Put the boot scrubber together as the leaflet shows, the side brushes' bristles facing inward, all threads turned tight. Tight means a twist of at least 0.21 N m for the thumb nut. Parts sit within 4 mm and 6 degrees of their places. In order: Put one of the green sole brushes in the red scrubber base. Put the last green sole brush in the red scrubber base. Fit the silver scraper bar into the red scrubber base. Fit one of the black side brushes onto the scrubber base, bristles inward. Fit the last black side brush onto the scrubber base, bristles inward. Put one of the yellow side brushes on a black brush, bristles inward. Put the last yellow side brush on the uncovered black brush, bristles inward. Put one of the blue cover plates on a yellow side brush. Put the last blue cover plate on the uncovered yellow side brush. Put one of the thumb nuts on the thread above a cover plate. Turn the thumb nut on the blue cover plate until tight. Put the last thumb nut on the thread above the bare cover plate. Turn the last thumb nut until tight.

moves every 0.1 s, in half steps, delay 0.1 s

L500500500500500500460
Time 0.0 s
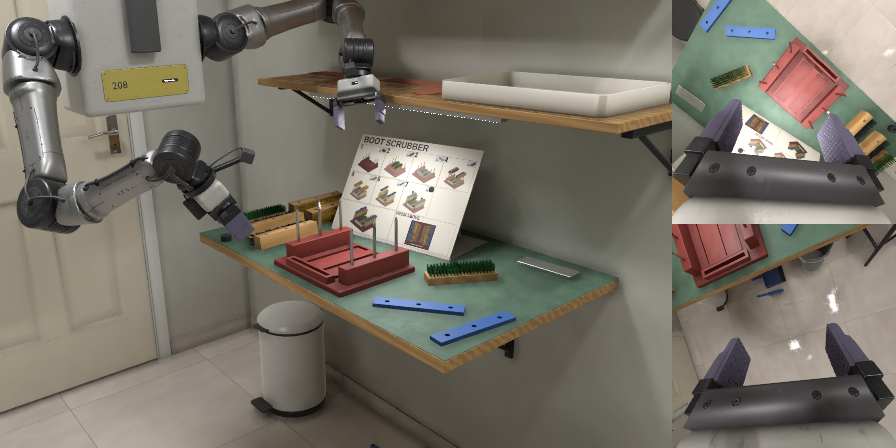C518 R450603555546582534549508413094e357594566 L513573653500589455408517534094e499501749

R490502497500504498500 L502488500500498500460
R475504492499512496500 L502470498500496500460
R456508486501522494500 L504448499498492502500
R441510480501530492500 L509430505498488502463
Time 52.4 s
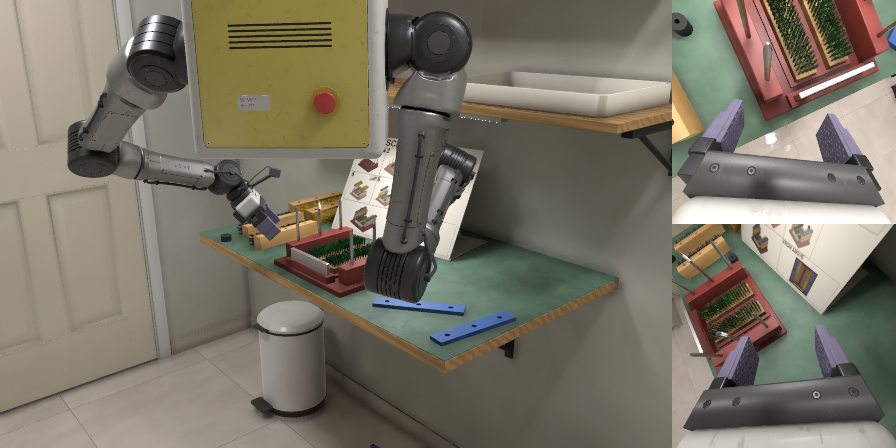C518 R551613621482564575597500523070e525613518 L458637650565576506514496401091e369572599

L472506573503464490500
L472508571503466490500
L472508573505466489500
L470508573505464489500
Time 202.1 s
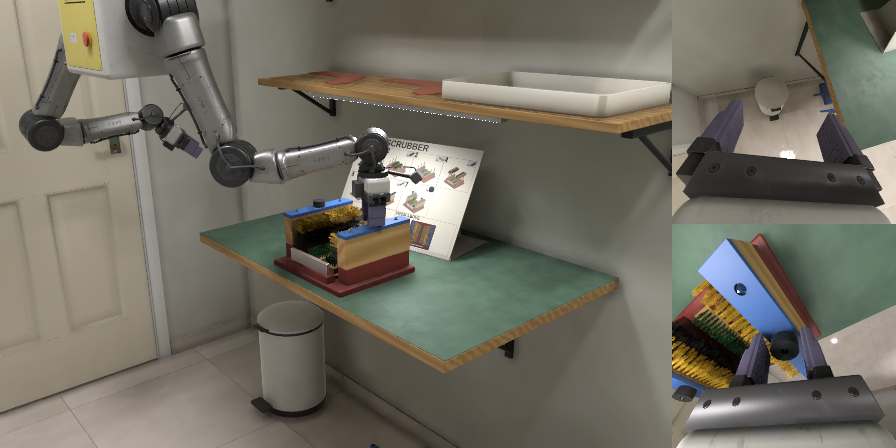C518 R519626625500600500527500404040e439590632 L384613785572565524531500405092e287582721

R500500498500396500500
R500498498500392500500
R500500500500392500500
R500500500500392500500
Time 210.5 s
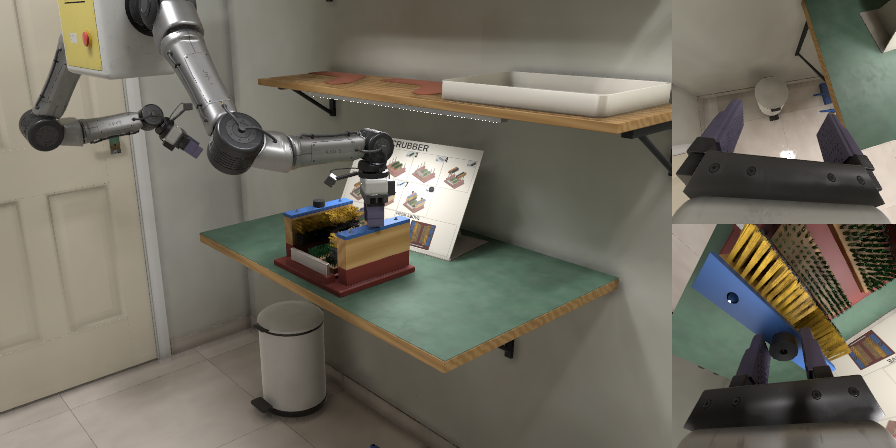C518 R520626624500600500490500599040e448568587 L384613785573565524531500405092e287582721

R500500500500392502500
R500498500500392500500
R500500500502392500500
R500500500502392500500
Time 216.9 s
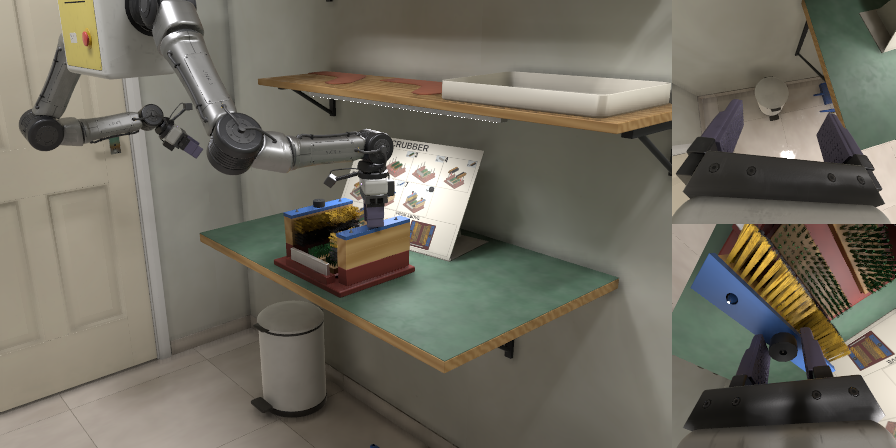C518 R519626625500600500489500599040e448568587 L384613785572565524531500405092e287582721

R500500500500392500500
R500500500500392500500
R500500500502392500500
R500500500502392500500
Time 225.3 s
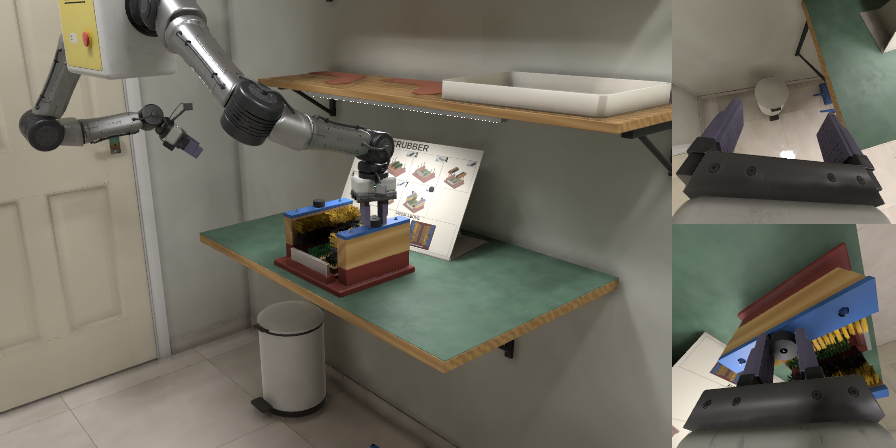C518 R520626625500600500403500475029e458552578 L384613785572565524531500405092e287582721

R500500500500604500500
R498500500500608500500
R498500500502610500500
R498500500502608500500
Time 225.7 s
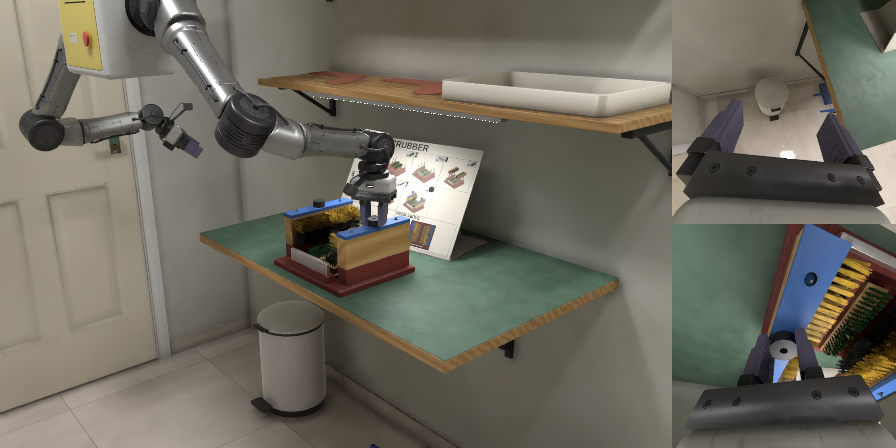C518 R520627625500600500412500548029e454559581 L384613785573565524531500405092e287582721

R498500500500608500500
R498500500500608500500
R498500500500608500500e473544534
R498500500500608500500
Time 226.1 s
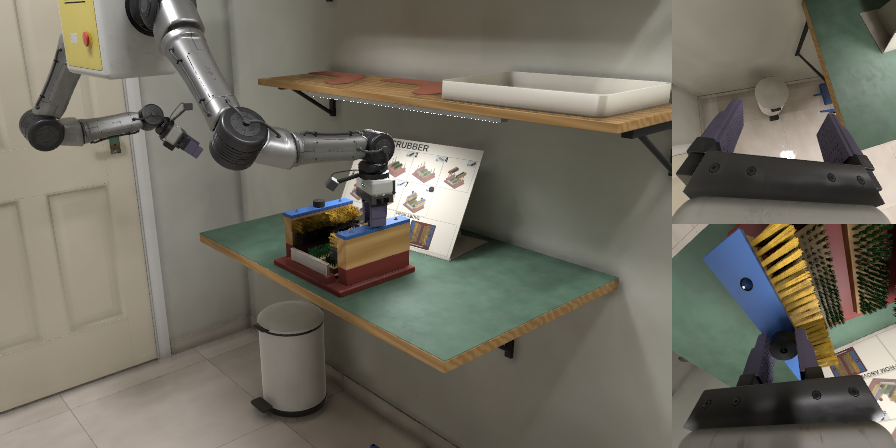C518 R520627624500600500472500596029e449566586 L384613785573565524531500405092e287582721

R498500500500608500500
R498498502500608500500
R498498502500610500500
R498498502500610500500
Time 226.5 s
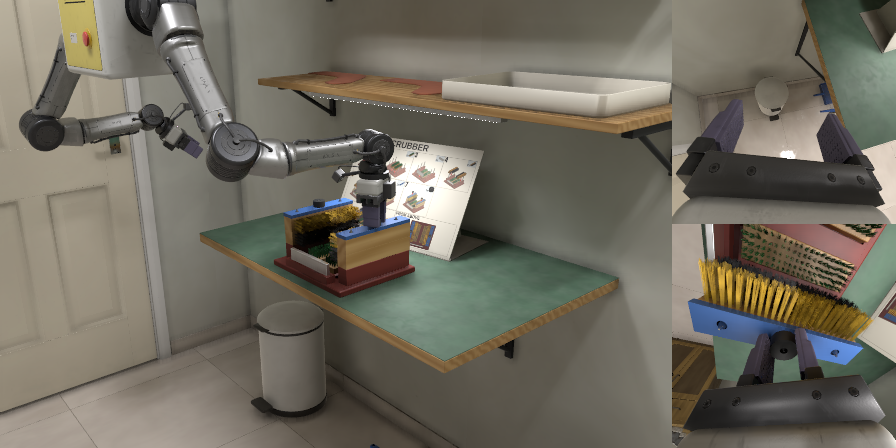C518 R520627624500600500549500587029e444575594 L384613785572565524531500405092e287582721

R498498502500608500500
R498498502500608500500
R498498502500608500500
R498498502500608500500
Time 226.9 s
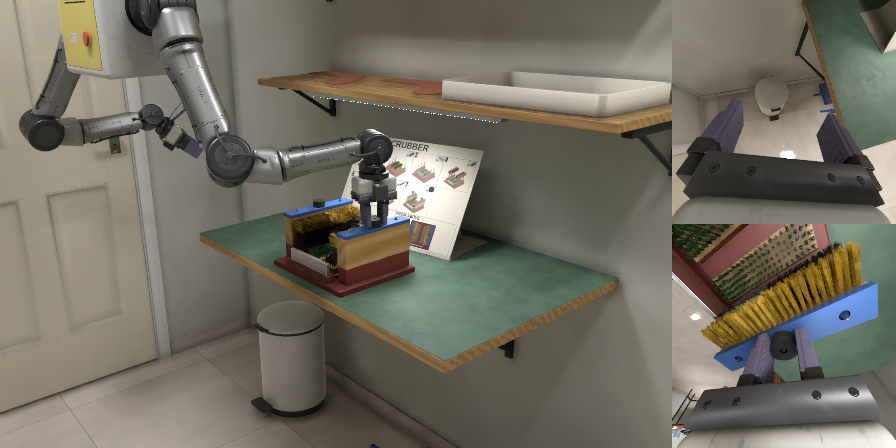C518 R520627624500600500597500525029e440583605 L384613785572565524531500405092e287582721

R498498502500608500500
R500498502500608500500
R500498502500608500500e498516567
R500498502500608500500
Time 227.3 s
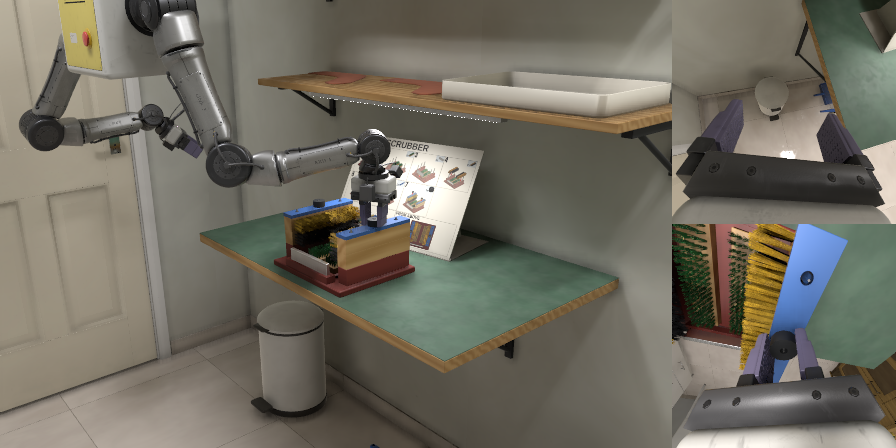C518 R520627624500600500591500458029e438588620 L384613785572565524531500405092e287582721

R500498502500608500500
R500498502500600500511
R500498502500564500500
hold
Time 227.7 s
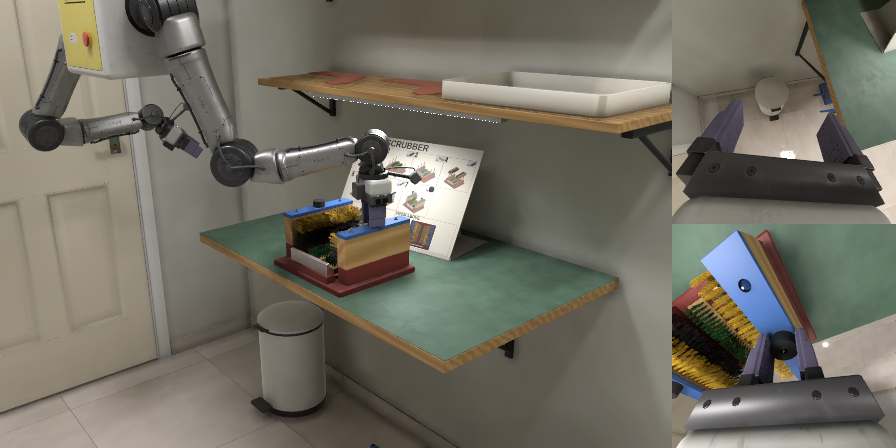C518 R519627624500600500529500404029e439590634 L384613785572565524531501405092e287582721

hold
R500498502500500500500
hold
R502500500500492500500
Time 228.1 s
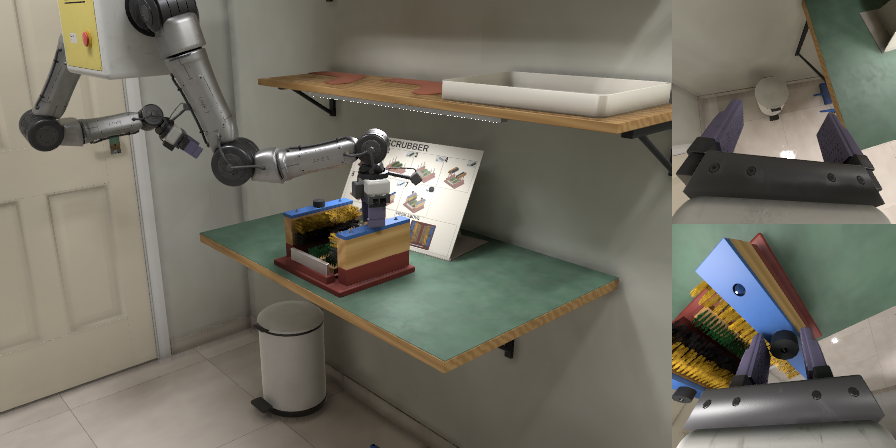C518 R519627625500600500525500403040e439590637 L384613785572565524531500405092e287582721

R502500500500456500500
R500500500500416500500
R500500498500396500500
R500500498500392500500
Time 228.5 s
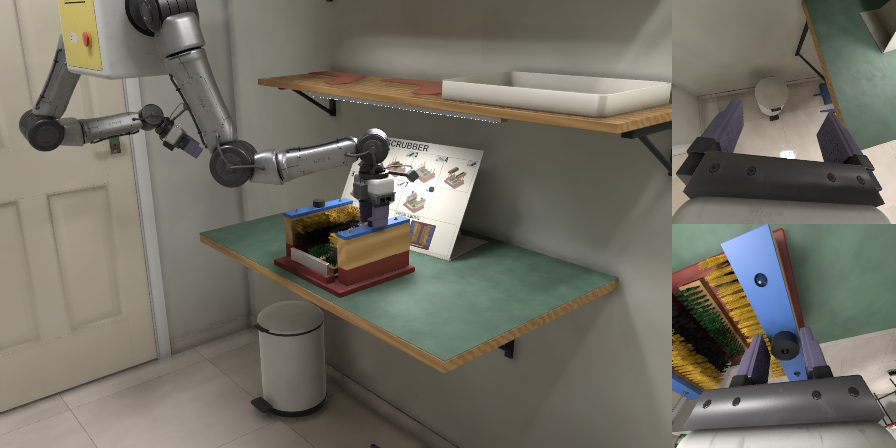C518 R520627625500600500553500415040e439590632 L384613785572565524531500405092e287582721

R500500500500392500500
R500500500500392500500e500484427
R500500500502392500500
R500500498502392500500
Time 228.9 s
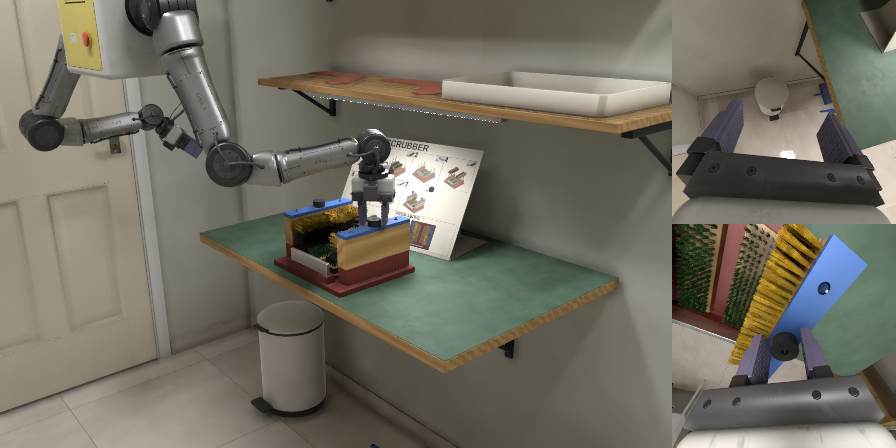C518 R519627625500600499599500489040e438587617 L384613785572565524531500405092e287582722

R500500500502392500500
R500498500500394500500
R502498500500392500500
R500500500500392500500
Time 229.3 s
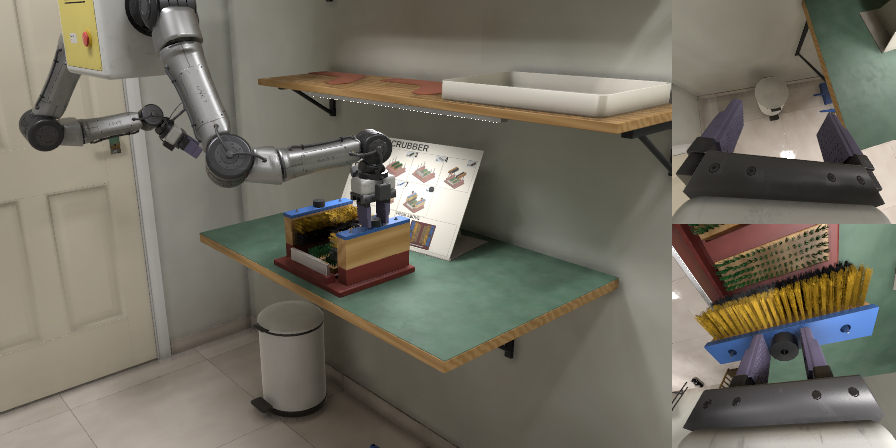C518 R519627625500600500584500555040e440582604 L384613785572565524531500405092e287582722

R500500500500392500500
R500500500500394502500
R500500500502392502500
R500500500502400500500
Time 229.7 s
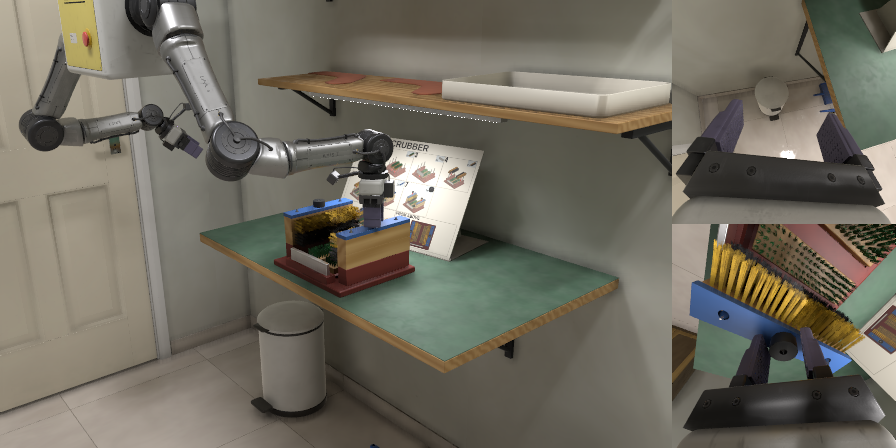C518 R520627625500600500510500600040e444574593 L384613785572565524531500405092e287582722

R500500500500436500500
R500498500500476500500
hold
hold
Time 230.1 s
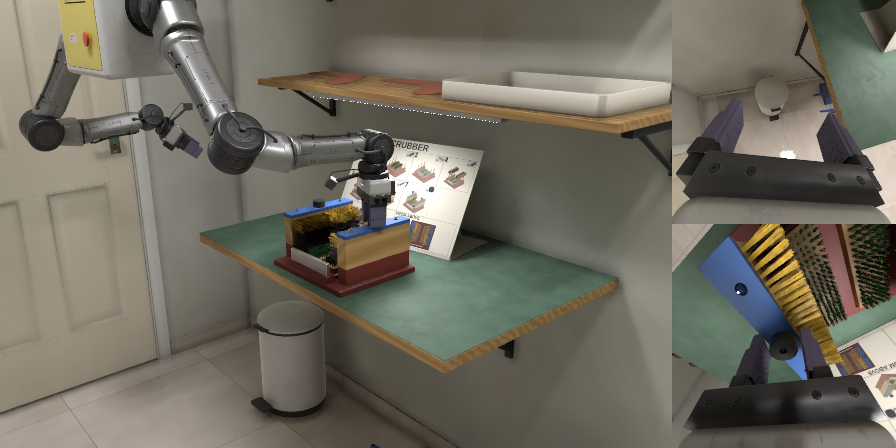C518 R519626625500600500471500596040e447569588 L384613785573565524531500405092e287582721

R500500500500456500500
R500500500500412500500
R502500498500394500500
R500500500500394500500
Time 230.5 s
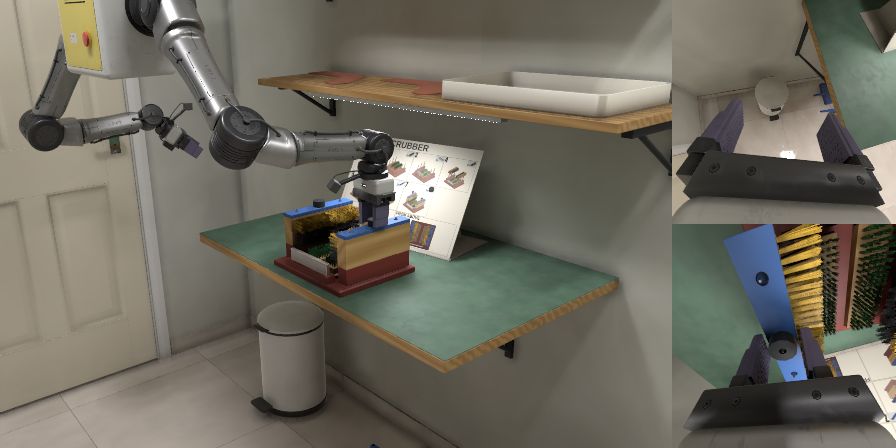C518 R519626624500600500436500577040e449566585 L384613785573565524531500405092e287582721

R500500500500392500500
R500500500500390500500
R500500500500390500500
R500498500500400500500
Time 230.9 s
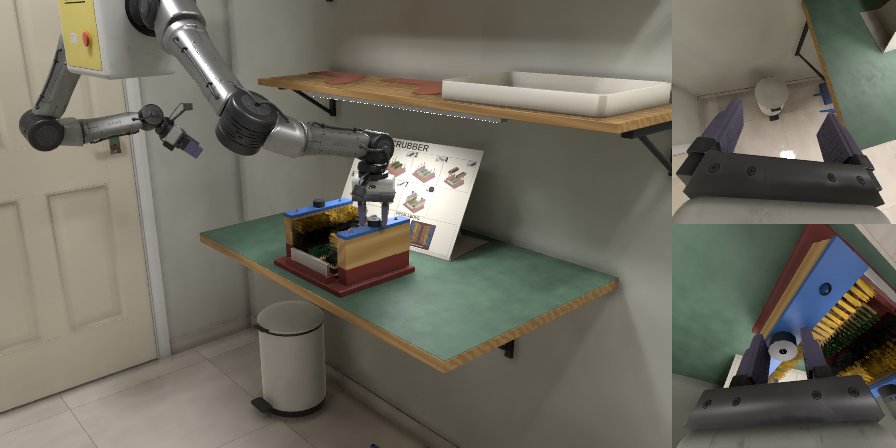C518 R519627624500600500400500507040e455558580 L384613785573565524531500405092e287582721

R500498500500438500500
R500500500500476500500
hold
R500500500500500500480
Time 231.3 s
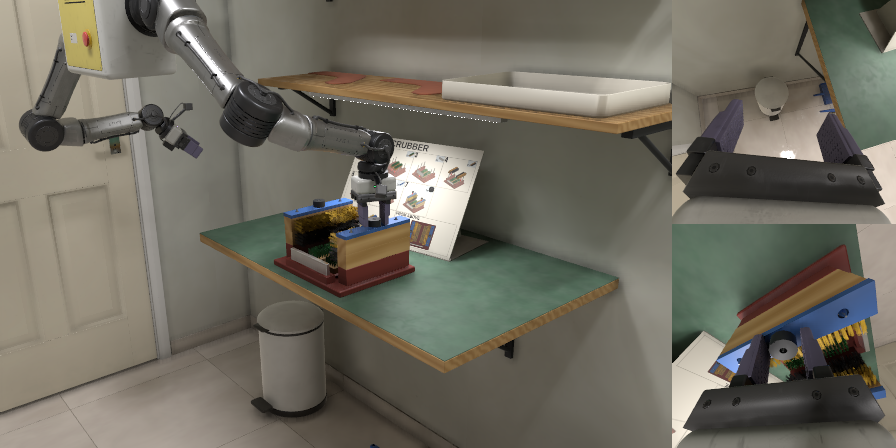C518 R519627624500600500405500470040e458553579 L384613785573565524531500405092e287582721

hold
hold
hold
hold
hold
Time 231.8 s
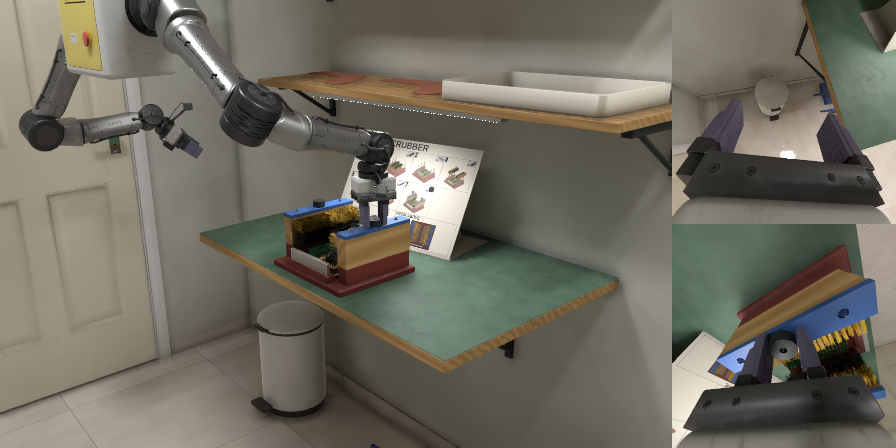C518 R519627624500600500405500470032e458553579 L384613785572565524531500405092e287582721

hold
hold
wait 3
R498500500500546502500
R500500500500590500500
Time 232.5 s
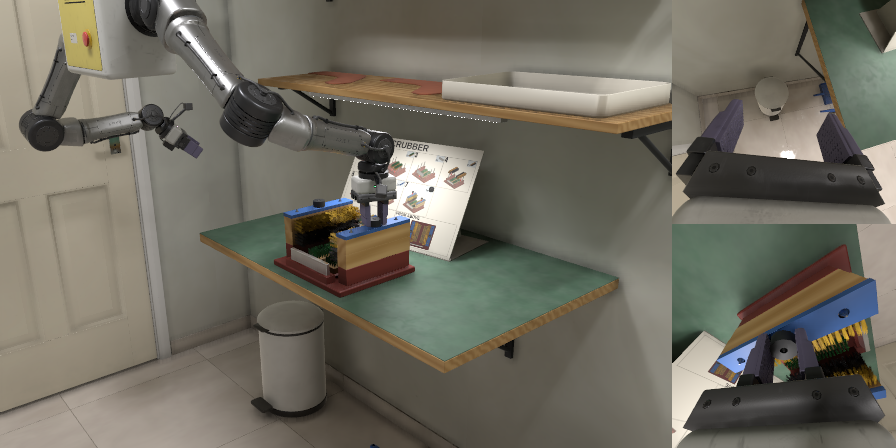C518 R520627625500600500404500472029e458553579 L384613785573565524531500405092e287582721

R498500500500610500500e476538516
R498500500502612500500
R498500500502612500500
R498500500502606500500
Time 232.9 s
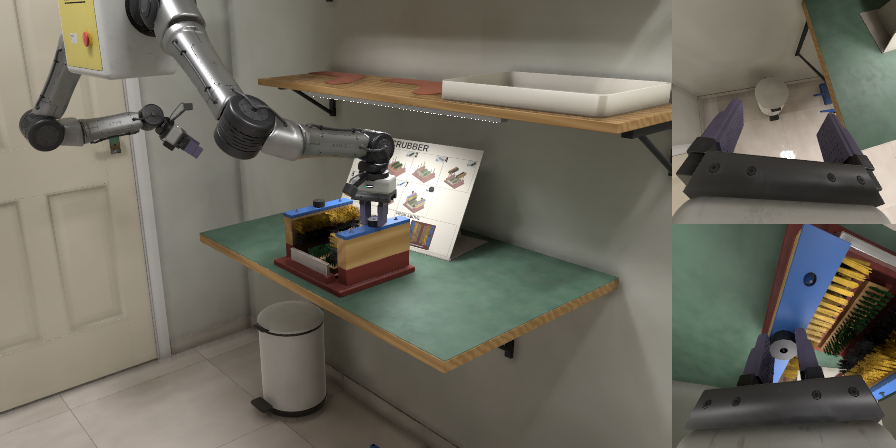C518 R520627624500600500413500549029e453560581 L384613785573565524531500405092e287582721

R498500500500582500500
R498500500500554500500
R498500500502540500500
R498500500502538500500
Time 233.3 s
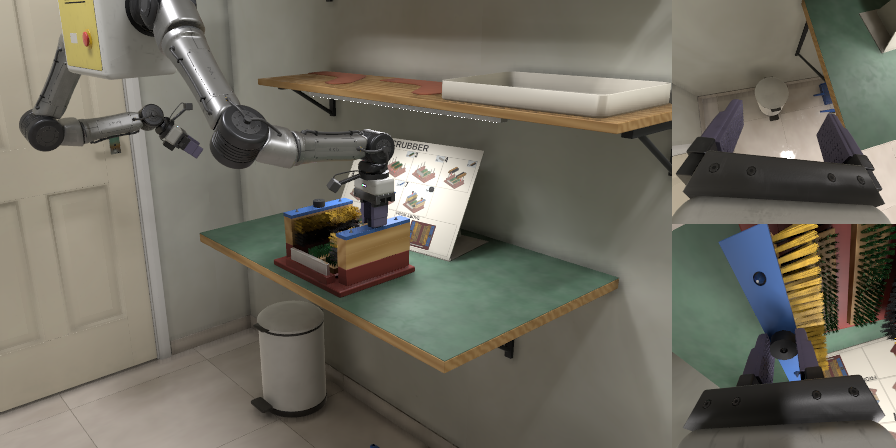C518 R520627624500600500450500587029e450565585 L384613785573565524531500405092e287582721

R498500500500538500500
R498500500500542500500
R498500500500566500500
R498500500500594500500
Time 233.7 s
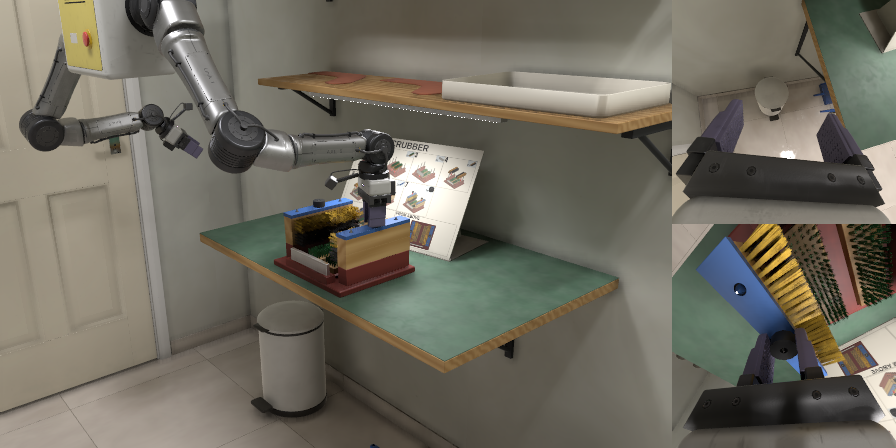C518 R520627624500600500479500598029e448568587 L384613785573565524531500405092e287582721

R498500502500608500500
R498500502500612500500
R498500502500612500500
R498500502500606500500
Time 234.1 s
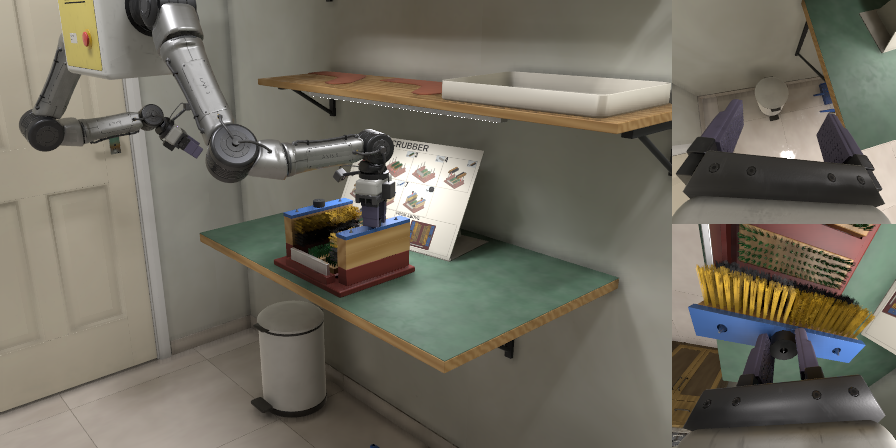C518 R520627624500600500554500584029e444576595 L384613785572565524531500405092e287582721

R498500502500582500500
R498500502500556500500
R498500502500544500500
R498500502500542500500
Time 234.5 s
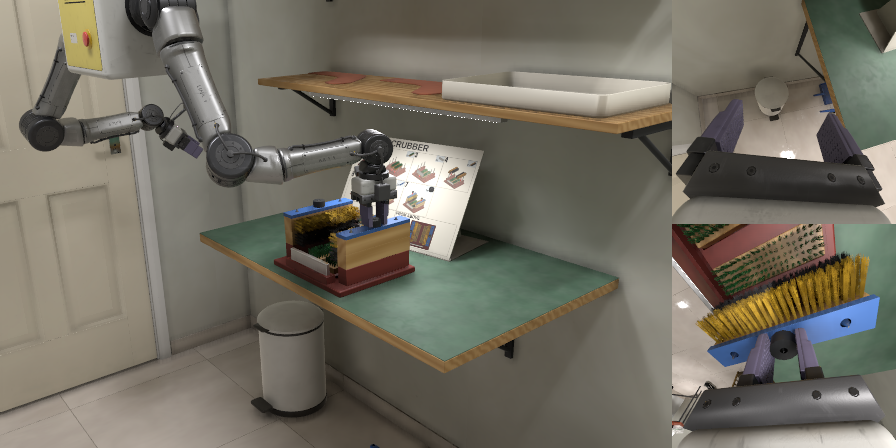C518 R520627624500600500590500544029e441582603 L384613785573565524531500405092e287582721

R498500502500540500500
R498500502500540500500
R498500502500540500500
R498500502500540500500
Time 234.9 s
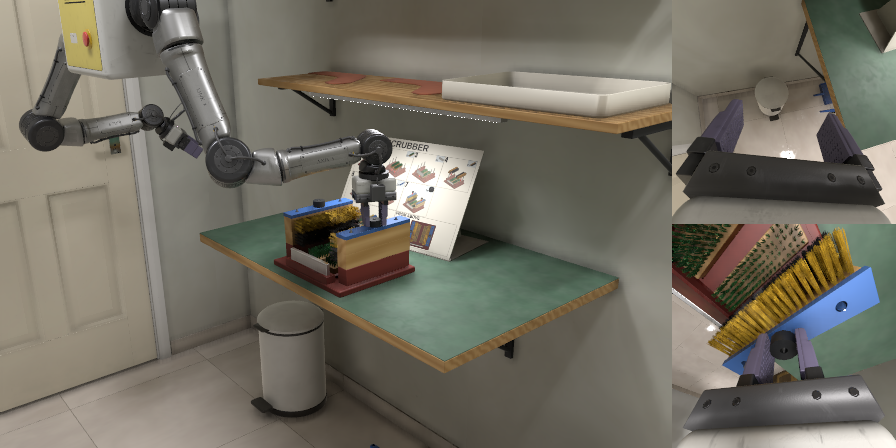C518 R520627624500600500599500515029e439584609 L384613785573565524531500405092e287582721

R498500502500540500500
R498500502500540500500
R498500502500540500500
R498500502500540498500
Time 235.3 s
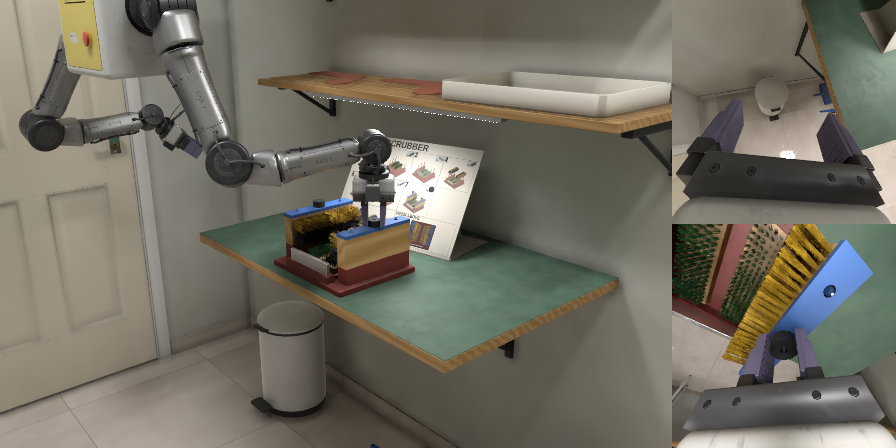C518 R520627624500600500599500486029e439586614 L384613785573565524531500405092e287582721

R498500502500540498500
R500500502500542500500
R500500502500542500500
R500500502500540500500
